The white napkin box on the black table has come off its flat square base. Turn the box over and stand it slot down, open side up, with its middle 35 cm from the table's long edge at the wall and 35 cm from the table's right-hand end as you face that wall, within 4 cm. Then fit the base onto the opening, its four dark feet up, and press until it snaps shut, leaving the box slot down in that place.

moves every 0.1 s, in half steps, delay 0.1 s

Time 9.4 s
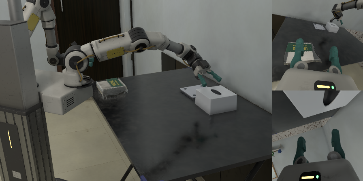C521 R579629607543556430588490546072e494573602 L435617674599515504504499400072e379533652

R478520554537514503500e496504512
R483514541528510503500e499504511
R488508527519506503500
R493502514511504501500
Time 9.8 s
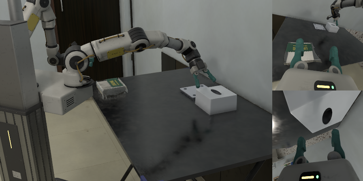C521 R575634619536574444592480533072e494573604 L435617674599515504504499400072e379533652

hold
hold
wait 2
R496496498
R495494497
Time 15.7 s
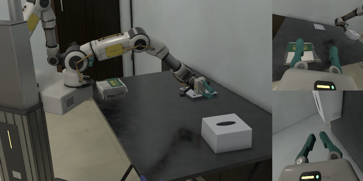C521 R573630579545515412505598519011e495572598 L435617674599515504504499400072e379533652

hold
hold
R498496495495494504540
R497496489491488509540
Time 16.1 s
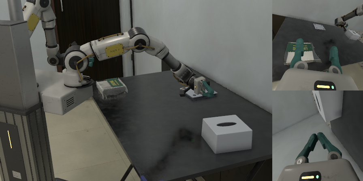C521 R573630579545515412505598519000e495572599 L435617674599515504504499400072e379533652

R494496486486482513540
R495494484484476517540
R496494482483474520540
R497494480481474519538
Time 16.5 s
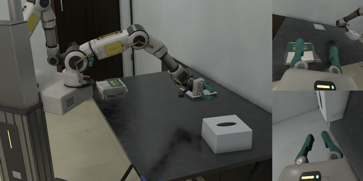C521 R573630577555512417494599510034e494567597 L435617674599515504504499400072e379533652

R497494480480474521500
R496496482483474520500
R496496482483474520500
R496496482481472519500
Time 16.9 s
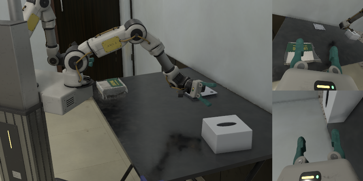C521 R573629573568510427479598494072e492561595 L435617674599515504504499400072e379533652

R496496482480472521500
R496496482483474520500
R494496481483474520500
R494496481481474519500
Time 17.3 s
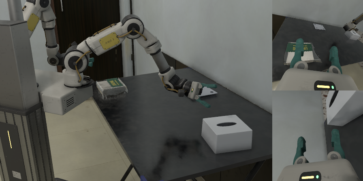C521 R572629570579512440468592476072e489556593 L435617674599515504504499400072e379533652

R496496482481472519500
R496496482481472519500e489480478
R494496481483474520500e488480476
R494496481482474522500
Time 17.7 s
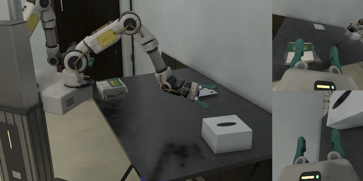C521 R572629566588517455462582457072e487552590 L435617674599515504504499400072e379533652

R494498481480472521500
R493498483481472519500
R494496481481474519500
R494496481483474520500
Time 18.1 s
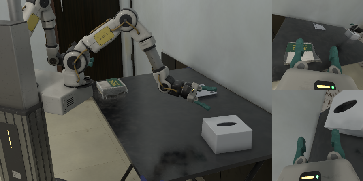C521 R571629562592525469461568439072e484548586 L435617674599515504504499400072e379533652

R492498480483472520500
R492498480483472520500
R493498483480474521500
R495496484481474519500
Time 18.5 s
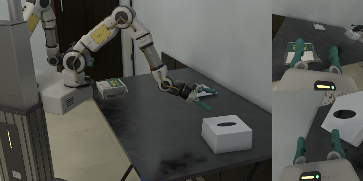C521 R570629559592534481464556425072e482545582 L435617674599515504504499400072e379533652

R493496483481472519500
R491498482483472520500e484490467
R491498482482472522500e485490465
R491498482482474522500e485494467
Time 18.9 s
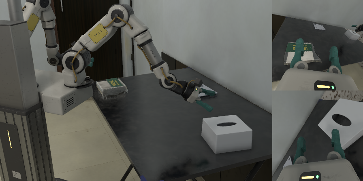C521 R569629556589545493473540412072e479543577 L435617674599515504504499400072e379533652

R491496482481474519500
R491498482481472519500
R491498482483472520500
R492498480483472520500
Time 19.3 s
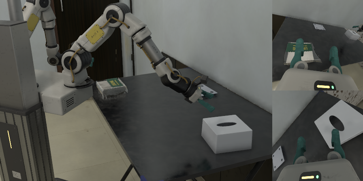C521 R568629552582558502486524404072e476541571 L435617674599515504504499400072e379533652

R492498480481472519500
R491500479480472521500
R495506484480474521500
R502514488481476519500
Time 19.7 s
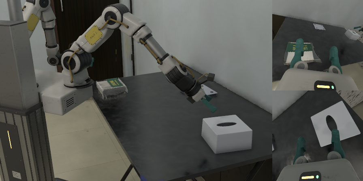C521 R567629547571570509503510401072e476542569 L434617674599515504504499400072e379533652

R513528493488484514500
R521532500495492506500
R517524502
R508510502
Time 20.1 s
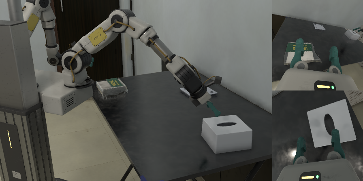C521 R569634545561579511517500401072e481548571 L435617674599515504504499400072e379533652

R502500501
hold
hold
hold
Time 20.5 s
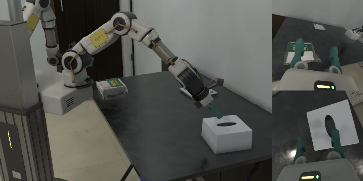C521 R570636545561579510517500401072e483549571 L435617674599515504504499400072e379533652

hold
R497500501
hold
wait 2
R508512502
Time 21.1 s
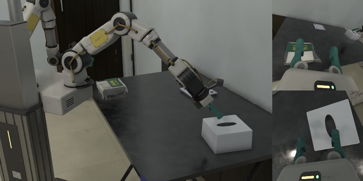C521 R570636546561579510517500401072e483549571 L435617674599515504504499400072e379533652

R518526505
R529540506500498500500
R533544506
R529538506
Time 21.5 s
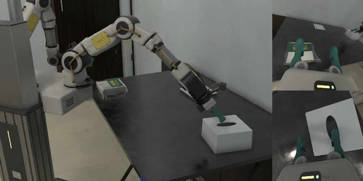C521 R574641546560579511517500402072e486555570 L434617674599515504504499400072e379533652

R521528507
R512514504
hold
hold
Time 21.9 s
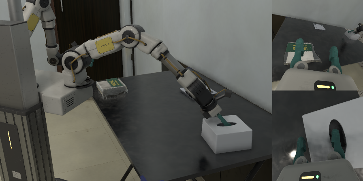C521 R579648547560579511518500402072e490562570 L435617674599515504504499400072e379533652

R496496498500500500460
R498496499500500500460
R497498501500500500460
R497498501500500500460
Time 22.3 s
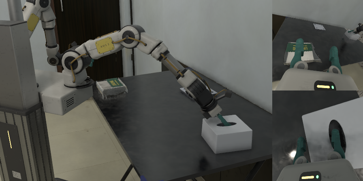C521 R579648547560579511518500402068e490562570 L435617674599515504504499400072e379533652

R497498501500500500490
R498498499500500500490
R497494501500500500490
R495476506497498501500
R491458513493494505500
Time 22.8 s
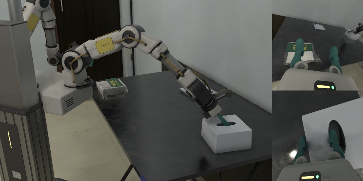C521 R579648548560579511518500402059e490562571 L435617674599515504504499400072e379533652

R481456528485488510500e490462536
R472466544478482516500e492464550
R468472553474480520500e492468563
R467474555473478522500
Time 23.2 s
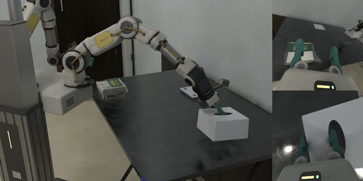C521 R575640554553585507527491404059e488555577 L434617674599515504504499400072e379533653

R467474555473478522500
R465476554471478521500
R464480551471478521500
R465484549474478520500e488498575
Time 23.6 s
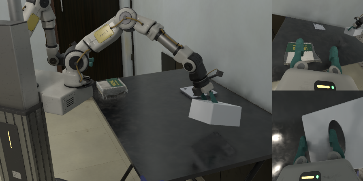C521 R568636566539592497544478413059e485549592 L435617674599515504504499400072e379533652

R462488550473478522500e487508584
R462490550473478522500e485514585
R463490548473478522500e481520583
R461492547473478522500e479526582
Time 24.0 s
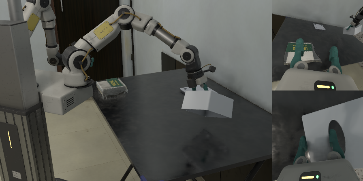C521 R561634576526595484560471426059e482549607 L435617674599515504504499400072e379533652

R464494547471478521500e476532580
R464496547471478521500e472538578
R462498546474478520500e472540571
R461500545473478522500e470540566
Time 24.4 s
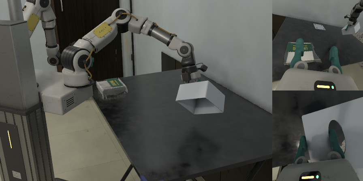C521 R554633585516594469575468442059e477555623 L435617674599515504504499400072e379533652

R462502543471478521500e466546564
R462504541471478521500e467552559
R462506543474478520500e465552554
R462506541474478520500e463552548
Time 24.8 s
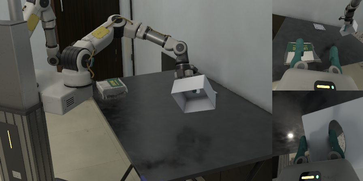C521 R547634595508588453588471461059e470564636 L435617674599515504504499400072e379533652

R463510539474478520500e464554542
R462512541473478522500e463560539
R463516539473478522500e463552532
R464518538474478520500e463554528
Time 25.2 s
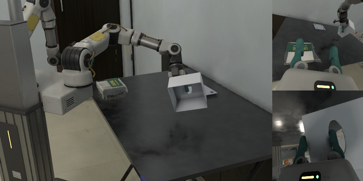C521 R540636602505580440595478479059e462575646 L435617674599516504504499400072e379533652

R464520538474478520500e465558524
R464520538474478520500e464564522
R467522537475480518500e467560515
R471524534478482516500e468550510
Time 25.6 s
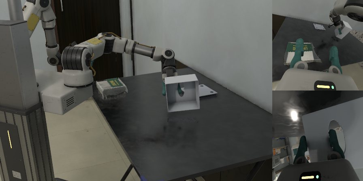C521 R533642611505566425600492500059e454586651 L435617674599516504504499400072e379533652

R479532523485488512500
R488536510492494507500
R496524500
hold
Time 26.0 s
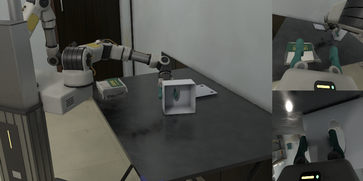C521 R529648616506559419600500508059e450595652 L435617674599515504504499400072e379533652

hold
hold
R498500499500500500513
hold
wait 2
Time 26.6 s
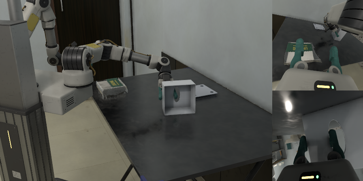C521 R529649616506559419600500508059e450596652 L434617674599515504504499400072e379533652

hold
hold
R497494501
R496482520
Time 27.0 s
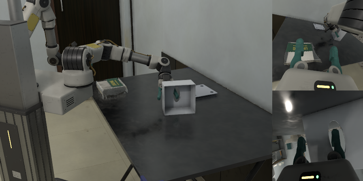C521 R529649616506559419600500508072e450596652 L434617674599515504504499400072e379533652

R496466543
R493448564503500499500e494492503
R495436570504500500500e495488502
R504432543517500502500
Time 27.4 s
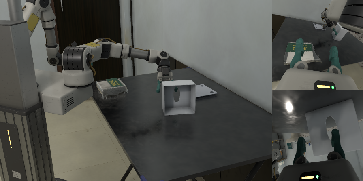C521 R529641626506560420600500508072e449594653 L435617674599515504504499400072e379533652

R516430508529500504500
R523432483537500503500
R522436475538500504500
R523438474537500503500
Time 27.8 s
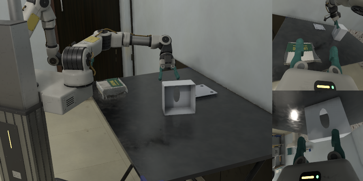C521 R532628627505575434600500508072e451583652 L434617674599515504504499400072e379533652

R523438474539500503500
R523440474538500502500
R523440474537500503500
R523446474538500504500
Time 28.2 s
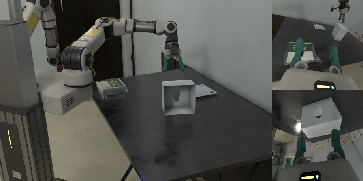C521 R537617623504589454600500508072e456568647 L435617674599515504504499400072e379533652

R523454474538500504500
R523464474539500503500
R521474473538500502472
R522486471537500503500
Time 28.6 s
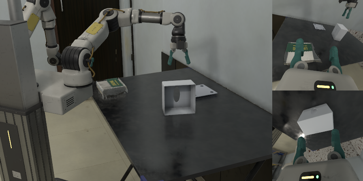C521 R543607617501599483600501509072e463556638 L435617674599515504504499400072e379533652

R522494471537498503500
R522506471539498503500
R522516471539500503500
R522526471539500503500
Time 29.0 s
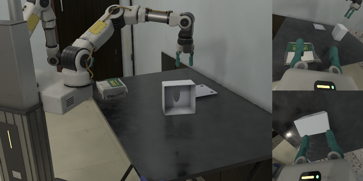C521 R547607612498600507600501510045e471552627 L435617674599515504504499400072e379533652

R523536469539500503500
R521542468539500503500
R521542468538500502500
R521542468537500503500
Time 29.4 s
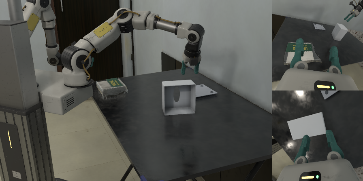C521 R553615605495593537599501510044e481554616 L435617674599515504504499400072e379533652

R521542468538500504500
R521544468538500504500
R519542472535500503500
R514544491527500501500
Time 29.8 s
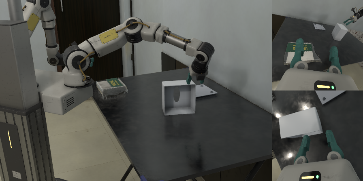C521 R558624599493580560599501511044e491562602 L435617674599515504504499400072e379533652

R504542509516500499500
R500528513
R497508505502502501500
hold
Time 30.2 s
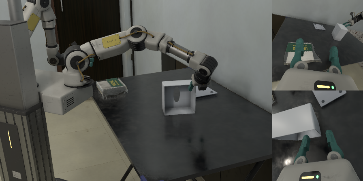C521 R560631599492573568599500511044e495570596 L435617674599515504504499400072e379533653

hold
hold
R496510512
R495524527
